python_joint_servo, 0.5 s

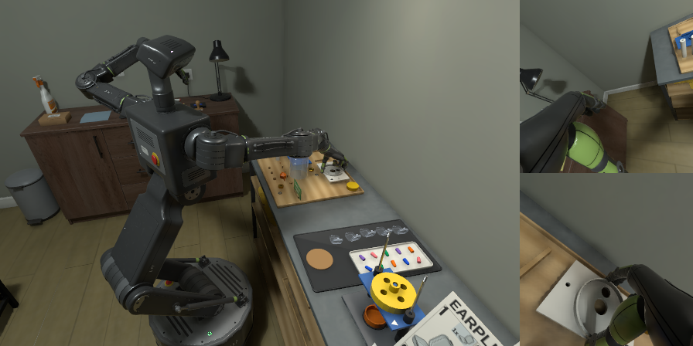R joints 80 18 -105 46 56 -55 77, 694 -225 35, 1 -2 -100, 87 -49 1, 92, tips 15 -6 124, 24 101 125, 6 101 125, -9 40 59, -21 39 53. L joints 62 114 -34 111 109 -76 7, 314 484 384, 0 0 -100, -100 0 0, 96, tips 15 12 123, 21 -106 124, 4 -106 125, -13 -107 122, -28 -104 102. Torso joints 390. Base. Camera -376 -891 815, 56 62 -55, 73 -68 -3
right.servo_j([1.391, 0.315, -1.837, 0.811, 0.976, -0.966, 1.347])
right.gripper.move(0.092)
right.move_thumb(0.015, -0.006, 0.124)
right.move_index(0.024, 0.101, 0.125)
right.move_middle(0.006, 0.101, 0.125)
right.move_ring(-0.009, 0.040, 0.059)
right.move_little(-0.021, 0.039, 0.053)
left.servo_j([1.080, 1.997, -0.592, 1.943, 1.895, -1.328, 0.120])
left.gripper.move(0.096)
left.move_thumb(0.015, 0.012, 0.123)
left.move_index(0.021, -0.106, 0.124)
left.move_middle(0.004, -0.106, 0.125)
left.move_ring(-0.013, -0.107, 0.122)
left.move_little(-0.028, -0.104, 0.102)
torso.move(0.390)
base.move(0.000, 0.000, 0.000)

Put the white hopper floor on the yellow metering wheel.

right.servo_j([1.412, 0.320, -1.863, 0.826, 1.000, -0.967, 1.354])
right.gripper.move(0.077)
right.move_thumb(0.016, 0.014, 0.127)
right.move_index(0.023, 0.089, 0.127)
right.move_middle(0.007, 0.092, 0.126)
right.move_ring(-0.010, 0.042, 0.056)
right.move_little(-0.021, 0.041, 0.051)
left.servo_j([1.081, 1.999, -0.594, 1.944, 1.895, -1.327, 0.119])
